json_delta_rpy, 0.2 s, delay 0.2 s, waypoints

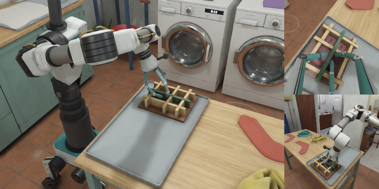R 509 100 56, 45 1 -89, 0 -100 -1, 27, tips 0 -23 200, 16 10 199, -16 10 199. Base. Camera 902 -824 857, -38 68 -62, 89 46 -4

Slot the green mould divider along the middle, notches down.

{"arm": {"position": {"x": -4.4, "y": -2.3, "z": 25.0}, "grip": 0.21, "thumb": {"thumb_x": 0.0, "thumb_y": -4.4, "thumb_z": 0.0}, "index": {"index_x": 6.4, "index_y": 3.4, "index_z": 0.3}, "middle": {"middle_x": -7.9, "middle_y": 3.7, "middle_z": 0.9}}, "base": {"forward": 0.0, "left": -0.2, "turn_left": 0.0}}
